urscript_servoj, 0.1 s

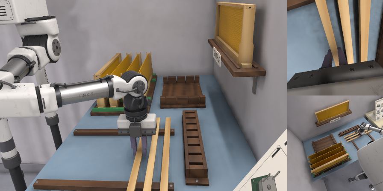R joints 90 82 -99 122 79 -87 -57, 595 -190 22, 0 0 -100, 100 -1 0, 18. Torso joints 646. Base. Camera 714 -818 458, -14 92 -36, 99 12 -7
servoj([1.5724, 1.4319, -1.7209, 2.1288, 1.3749, -1.5200, -0.9894])
rq_move(213)
set_torso([0.646])
set_base([0.000, 0.000, 0.0000])

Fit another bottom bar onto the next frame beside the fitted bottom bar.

servoj([1.5713, 1.4469, -1.6912, 2.1402, 1.4026, -1.5385, -0.9821])
rq_move(255)
set_base([0.000, 0.000, 0.0001])
